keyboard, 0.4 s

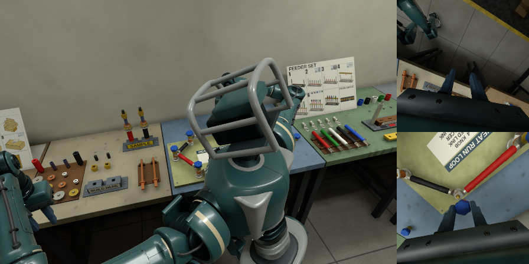R 103 700 990, -1 100 1, -97 -1 24, 34. L -441 555 347, 1 100 0, -90 1 -43, 33. Base. Camera 822, -3 62 79, 100 6 0

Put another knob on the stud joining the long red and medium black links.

R> d8 f14 s9 x12
